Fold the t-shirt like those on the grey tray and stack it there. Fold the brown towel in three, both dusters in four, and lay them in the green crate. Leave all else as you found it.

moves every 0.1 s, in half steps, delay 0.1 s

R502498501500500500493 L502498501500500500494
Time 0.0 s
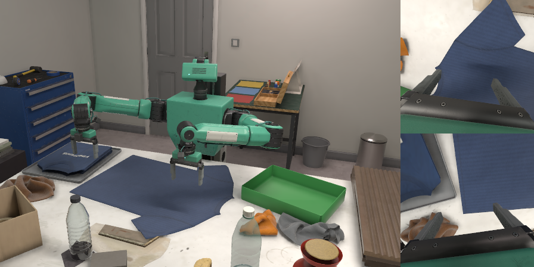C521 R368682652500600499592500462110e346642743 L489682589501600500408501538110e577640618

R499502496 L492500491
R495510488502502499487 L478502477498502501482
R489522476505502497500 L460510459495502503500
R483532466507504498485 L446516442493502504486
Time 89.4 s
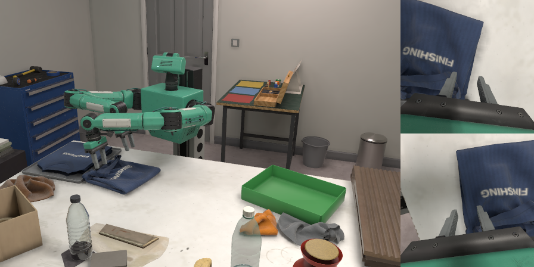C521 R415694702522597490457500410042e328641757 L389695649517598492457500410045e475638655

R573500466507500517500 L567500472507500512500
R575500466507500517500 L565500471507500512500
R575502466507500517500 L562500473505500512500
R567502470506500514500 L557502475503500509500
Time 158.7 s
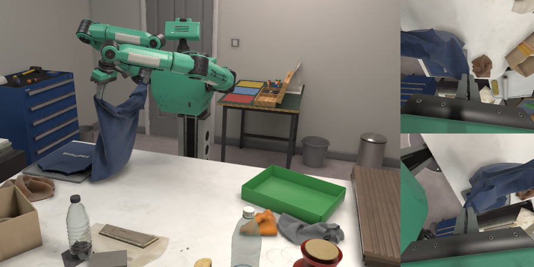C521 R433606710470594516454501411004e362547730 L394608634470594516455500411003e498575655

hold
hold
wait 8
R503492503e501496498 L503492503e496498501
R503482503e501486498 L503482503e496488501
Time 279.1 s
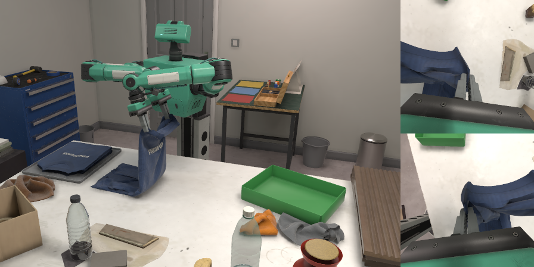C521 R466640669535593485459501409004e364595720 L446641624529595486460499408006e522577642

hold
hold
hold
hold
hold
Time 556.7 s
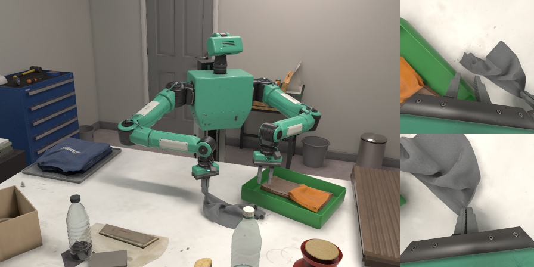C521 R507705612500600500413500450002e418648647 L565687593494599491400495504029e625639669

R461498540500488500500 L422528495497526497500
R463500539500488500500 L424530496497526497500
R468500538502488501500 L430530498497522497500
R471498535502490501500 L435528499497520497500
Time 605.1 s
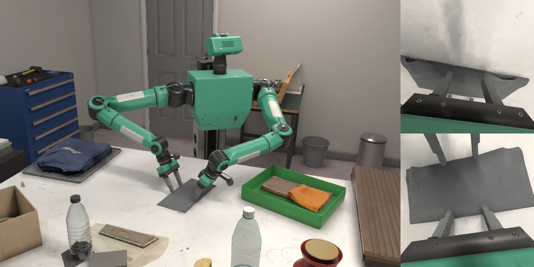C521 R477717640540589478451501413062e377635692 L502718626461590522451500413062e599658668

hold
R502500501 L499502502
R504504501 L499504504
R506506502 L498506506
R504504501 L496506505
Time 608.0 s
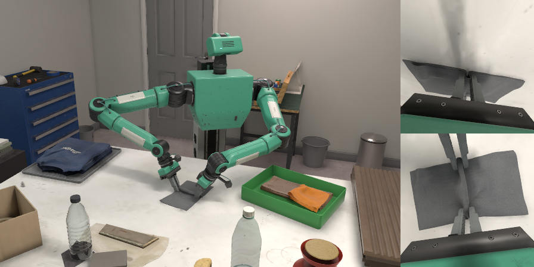C521 R478720639540589478451500413010e379636689 L500721627461590522451500413013e597660668

R501508502500500500495 L501508502500500500494
R499508502 L501508502500500500494
hold
hold
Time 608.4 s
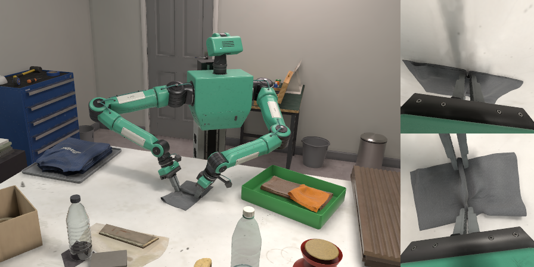C521 R479720639540589477451500413005e378636689 L500721627461589522451500413012e597660668

R499508502502500501490
hold
hold
hold
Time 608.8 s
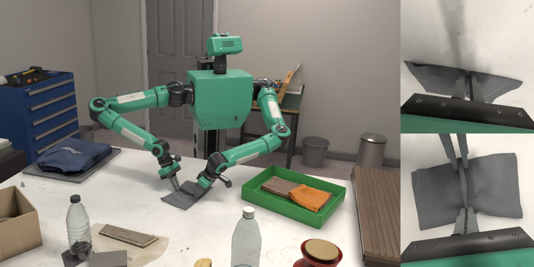C521 R479720639541589478451501413004e378636689 L500721627461589522451500413012e597660668

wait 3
L501506502
hold
hold
R499498502 L501494502
R499484502 L503482503
R501466502 L503466503
R501454504 L503454503
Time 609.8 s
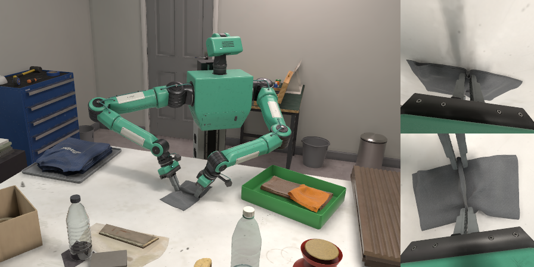C521 R478717639540589478451501413004e378635690 L500718627461589522451500413011e599658667

R501452504 L503450503
R501452502 L501452502
R499454502 L502454501
R499456502 L502454501
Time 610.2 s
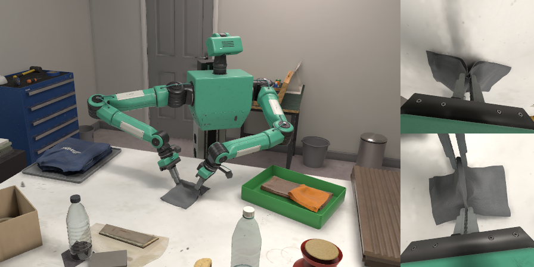C521 R478706639540589478451501413004e376632693 L500707627461589522451500413011e600653666

R501462502 L503462503
R501472502 L503472503
R501486504 L501484502
hold
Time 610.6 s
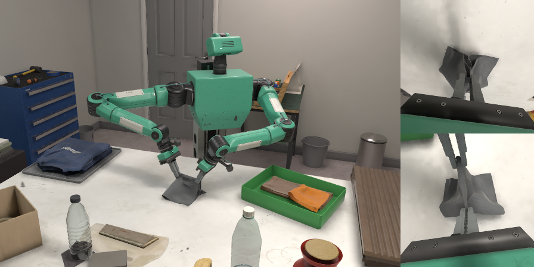C521 R478700639540589478451501413004e376631695 L500701627461589522451500413011e601650665

R499498502
hold
R501498502
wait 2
R501494502 L502496501
R501490502 L502490501
R501486502 L501486502
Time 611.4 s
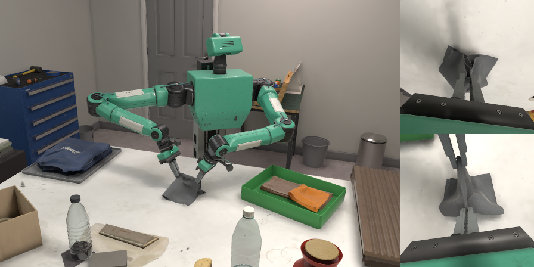C521 R478700639540589478451501413004e376631695 L500701627461589522451500413011e601649665

R501484502 L503484503
R501480502 L503480503
R501476502 L501476502
R501474502500502500500 L501474502
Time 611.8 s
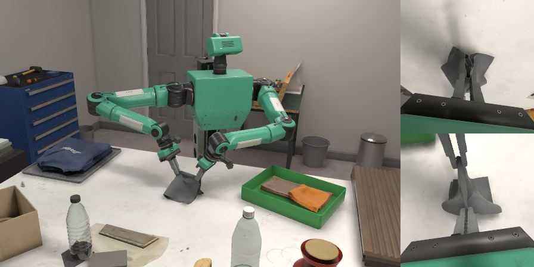C521 R478696639540589478451501413004e375630696 L500697627461589522451500413011e601648665

R503472503 L503472503500502500500
R505468504 L503470503
R505466504 L503468503
R505466504 L503466503
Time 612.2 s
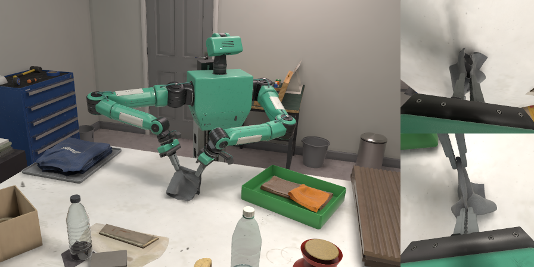C521 R479689639540589478450501413004e375629696 L501690627461589522450500413011e601644664

R505466504500502500500 L503464503500502500500
R506464502 L505464504
R510464503 L507464504500502500500
R516462503499502502500 L514462502500502500500
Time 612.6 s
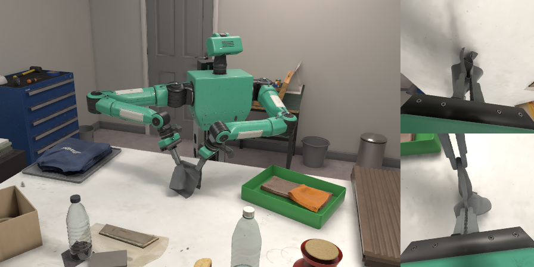C521 R479682640540589477449501414004e375628695 L501684627461589523450500414011e602640664

R522458504 L520460502500502500500
R530458505500502500500 L529458502500502500500
R536460505500504500500e520498456 L535458502502504501500
R543462504 L541460504
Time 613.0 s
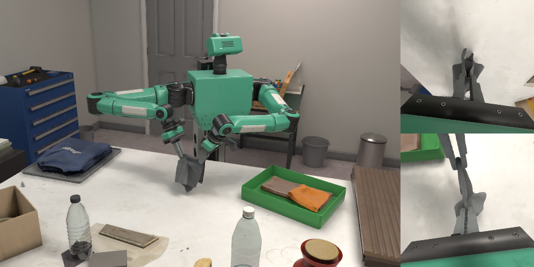C521 R485674640539589477448501415004e378629688 L506675627462589524448500415011e606636664

R547462504499502502500 L545464503499502502500
R549468504501502502500 L545468503499504502500
R549474504500504500500 L547472504
R546482506500504500500 L546480506502502501500
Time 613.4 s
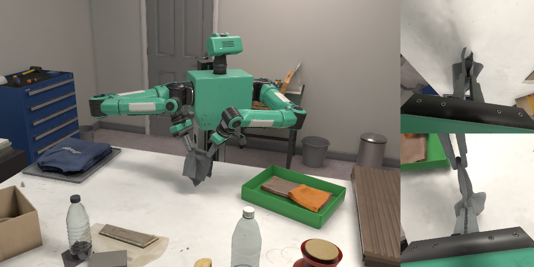C521 R495667641537590477446500416004e386629675 L516668627461589525446500416011e614633665

R548488508 L546488507502502501500
R551490511500502500500 L549492511500504500500
R554492516499504502500 L552492514499504502500
R559492520499504502500 L557492517
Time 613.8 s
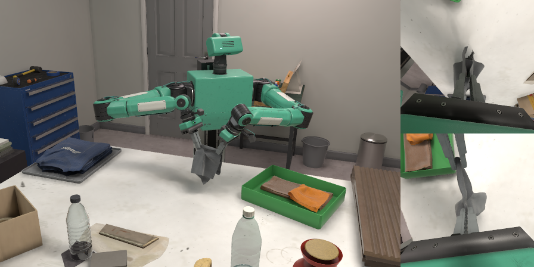C521 R507664643536590476444500417004e396630663 L527665629461588526444500417011e623634668

R564494523 L561494520502504501500
R564494523502502501500e570494442 L563494521
R564494523502504501500 L563494521500504500500
R566494522499504502500 L565494521
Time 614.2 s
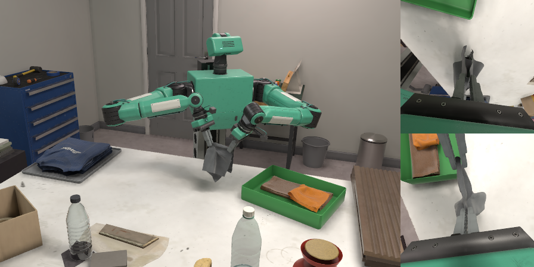C521 R519663646535591476442501419004e411629649 L539664632461588528442500418011e635635673

R566496522499502502500 L565494520502504501500
R566496518500502500500 L564496515
R563496513500504500500 L561496512501502502500
R560496510 L560496508501504502500
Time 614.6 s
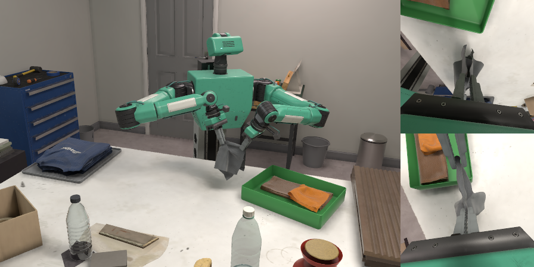C521 R534663650534591475440500420004e429628639 L553664635461588529440500420011e645636679

R560496503500504500500e569490473 L558498503
R554498495 L554498495500502500500e524498518
R550498488501502502500 L549498490500502500500e519492514
R546500485 L546500485
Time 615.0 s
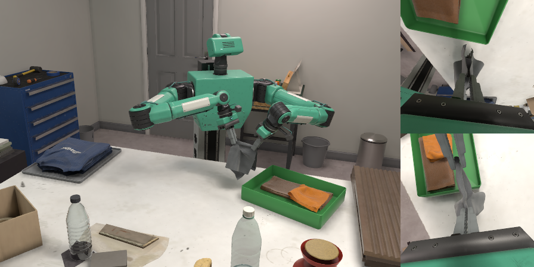C521 R546662650533591475438500421004e443626634 L566663635461587530439500421011e651635683

R545504482 L547504483
R543506482 L545504482
R543508482 L543508482500500500500
R543508482 L541510483
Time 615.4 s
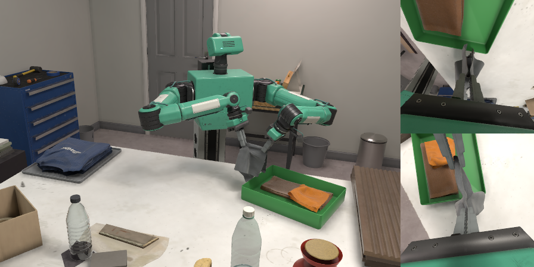C521 R557664645532592476438500421004e452627632 L576664630461587531438500421011e654636686

R539510480 L539510482
R537512482500500500500 L537510480500500500500
R534512483 L535510481
R530512482 L530512482
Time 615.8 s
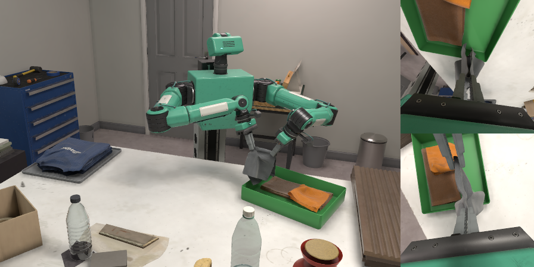C521 R566666641531592476438500421004e460629631 L585667626461586531438500421011e655636687

R527510481 L528512483
R524510484 L524510484
R521508485500500500500 L521508485500500500500
R517506486 L517506486
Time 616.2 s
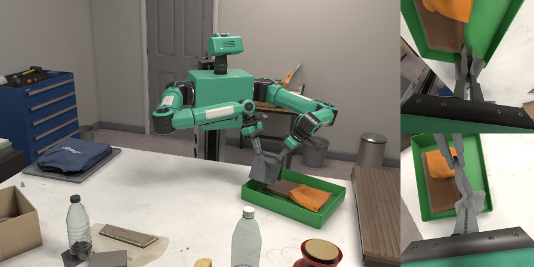C521 R572669637531592476438500421004e465630631 L592670621460586531438500421011e655637687

R514506489 L514506488
R511504493 L511504491
R508502494 L508502494
R503502497
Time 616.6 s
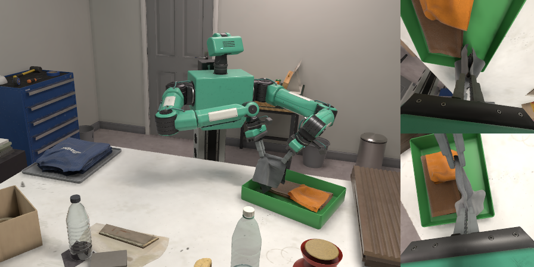C521 R575671634531592476438500421004e467631631 L595672619460586532438501421011e654637686

hold
hold
hold
hold
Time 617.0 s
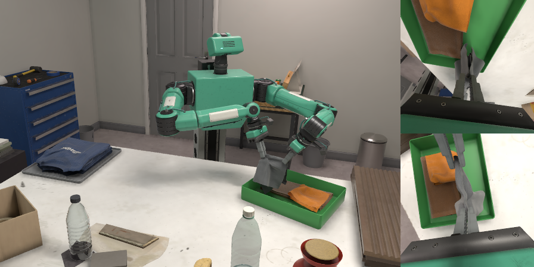C521 R575671633531592476438500421004e467631631 L595672618461586532438501421011e654637686

hold
R495498503 L496498501
hold
hold
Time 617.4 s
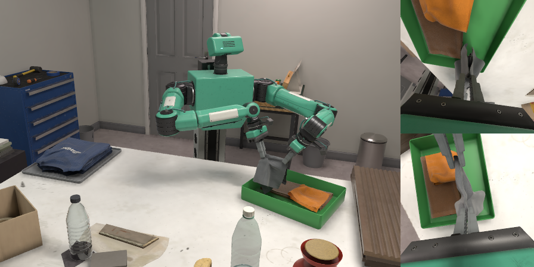C521 R575671634531592476438500421004e467631631 L595672618460586532438500421011e654637686

hold
hold
hold
hold
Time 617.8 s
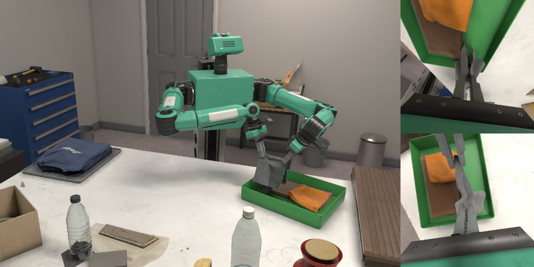C521 R575671634531592476438500421004e467631631 L595672618460586532438500421011e654637686

hold
hold
R499506502 L499506502
R499514502 L499516502
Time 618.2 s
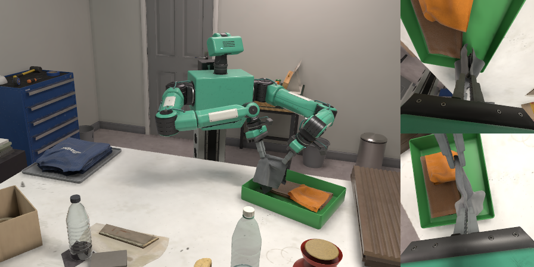C521 R575671634531592476438500421004e467631631 L595672618460586531438500421011e654637686

R499524502 L499526502
R498532501 L499534502
R499536504 L499538504
R501538504 L499538504
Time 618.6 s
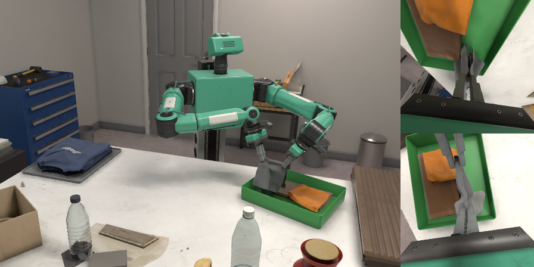C521 R575678634531592476438500421004e466635631 L595679618460586532438501421011e654641686

R501538504 L501540504499500502500
R502538507499500502500 L505538506
R506536514497500503500 L509534511498500501500
R513532520495500503500 L511532518495500503500
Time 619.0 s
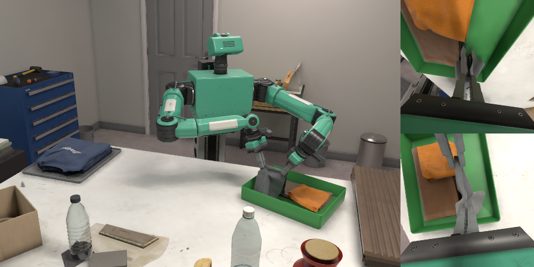C521 R576686635530592476438499421004e468640631 L596687619460586532438500421011e655645688

R516526524495500503500 L516526524494500505500
R517520526495502503500 L519520527495500503500
R520516529495502503500 L519514529495500503500
R520512529494500505500 L520512531494500505500
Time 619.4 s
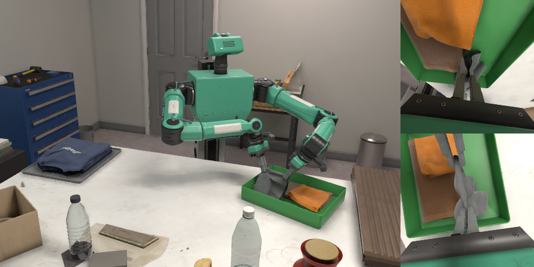C521 R580692640528592472438495422004e475643632 L600693624458586528438495422011e661649695

R522512532496500505500 L524514532494500505500
R522514532494500505500 L522514532495500503500
R520516529494500505500 L520516531497500503500
R519514529495500503500 L519514529494500505500e523504534
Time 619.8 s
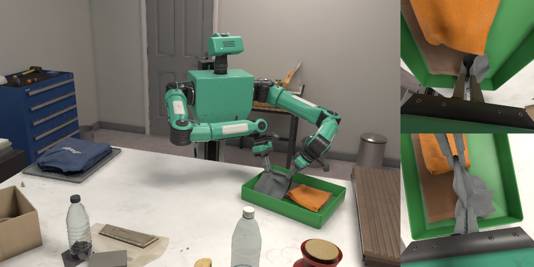C521 R585696646525592468438490422004e485644633 L605697631455586525438490422011e668651704

R517514526495500503500 L517514526494500505500
R514512523495500503500 L516512524497500503500
R509510517497500503500 L511510518498500501500
R507506512498500501500 L505506512498500501500
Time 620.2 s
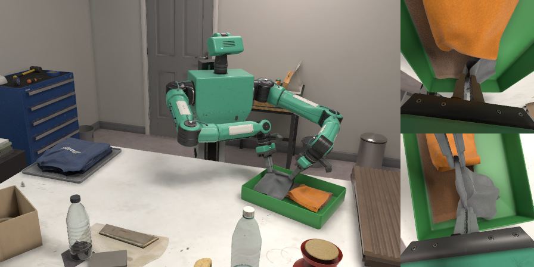C521 R589699651523591465439486422004e491645635 L609700636452585522439486422011e672652711

R500502506
L499498502
R498498501
hold
